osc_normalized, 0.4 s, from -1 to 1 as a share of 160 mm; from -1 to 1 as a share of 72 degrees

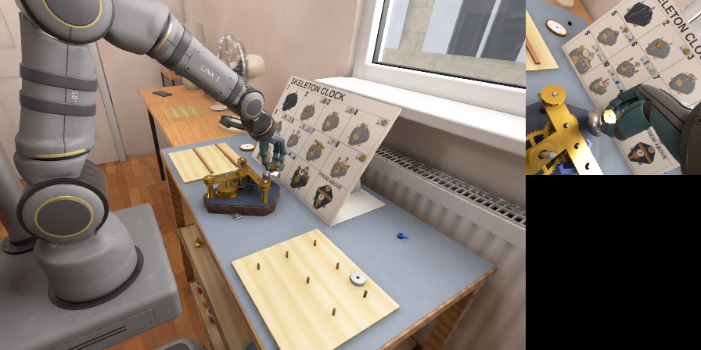R 482 120 91, -1 -1 -100, 94 33 -1, 18, tips 12 24 104, 20 55 106, 5 54 105. Base. Camera 154 -435 428, 41 76 -50, 88 -47 1

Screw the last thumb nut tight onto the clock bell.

[0.003, 0.000, -0.001, 0.002, 0.005, -0.400, 0.92, 0.000, 0.000, 0.000, 0.000, 0.000, 0.000, 0.000, 0.000, 0.000, 0.000, 0.000, 0.000]
